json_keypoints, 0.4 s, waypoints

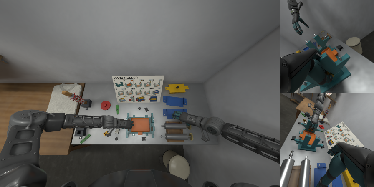R 281 -295 1003, 1 0 -100, 53 85 0, 96, tips 15 -12 123, 21 106 124, 4 106 125, -13 107 122. L 247 102 873, 0 -4 -100, 3 100 -4, 19, tips 15 -27 124, 21 -62 126, 4 -60 125, -13 -62 122. Base. Head 0 69. Camera 216 0 1722, 36 0 -93, 0 -100 0
{"right": {"points": [279.9, -294.6, 1122.6, 250.7, -344.2, 1002.4, 311.8, -245.6, 1002.8], "thumb": [15.0, -12.1, 123.1], "index": [21.1, 105.7, 124.2], "middle": [4.0, 106.3, 125.3], "ring": [-12.5, 106.7, 121.6]}, "left": {"points": [246.2, 106.9, 992.4, 247.4, 121.8, 871.8, 246.3, 82.9, 873.2], "thumb": [15.0, -27.0, 124.0], "index": [20.9, -62.3, 125.6], "middle": [4.2, -59.5, 124.9], "ring": [-13.0, -62.4, 121.5]}, "base": [0.0, 0.0, 0.000], "head": [0.001, 1.201]}

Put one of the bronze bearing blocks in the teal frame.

{"right": {"points": [279.9, -294.8, 1122.6, 250.7, -344.4, 1002.4, 311.8, -245.8, 1002.8], "thumb": [14.9, -12.0, 123.1], "index": [21.1, 105.6, 124.2], "ring": [-12.6, 106.7, 121.6]}, "left": {"points": [246.1, 106.8, 990.0, 247.2, 114.6, 869.6, 246.5, 90.0, 870.5], "thumb": [16.0, -37.5, 121.1], "index": [20.7, -54.8, 123.1], "middle": [4.3, -58.7, 124.6], "ring": [-12.8, -60.1, 120.8]}}
